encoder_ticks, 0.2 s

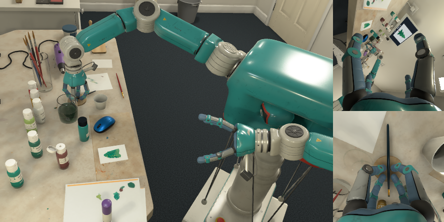R joints 102 106 -124 70 -62 69 123, 354 -720 18, 0 -1 -100, 85 52 -1, 19, tips 0 -16 123, 16 0 123, 0 17 123, -17 0 123. L joints 111 37 -86 111 21 -24 -1, 448 -159 222, 33 -91 -26, 94 34 0, 126, tips 0 73 123, 73 0 123, 0 -73 123, -73 0 123. Torso joints 248. Camera 992 -15 770, -68 -33 -65, -52 85 11
3213,3254,641,2846,1338,2836,3444,19,0,-16,123,16,0,123,0,17,123,-17,0,123,3314,2473,1074,3311,2283,1777,2038,126,0,73,123,73,0,123,0,-73,123,-73,0,123,248

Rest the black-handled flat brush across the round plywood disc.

3213,3253,641,2844,1338,2837,3442,24,0,-20,123,20,0,123,0,20,123,-20,0,123,3314,2473,1074,3311,2283,1777,2038,126,0,73,123,73,0,123,0,-73,123,-73,0,123,248
